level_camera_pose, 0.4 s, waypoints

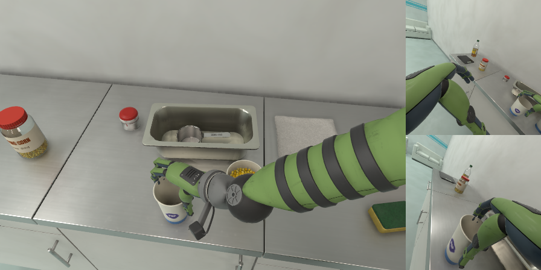R -72 569 325, -26 94 22, -70 -34 63, 89, tips 15 -13 145, 23 91 144, 6 92 144. L -265 382 -38, 36 68 64, 85 5 -53, 118, tips 15 27 141, 23 -110 144, 6 -110 144. Camera 675, -1 74 67, 100 1 0
R482642331474594522430466563089t500500500i500500500m500500500 L434595240536568564585505447118t500500500i500500500m500500500

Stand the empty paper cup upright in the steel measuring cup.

R483624336474594522430466563083t500503501i500496500m500498500
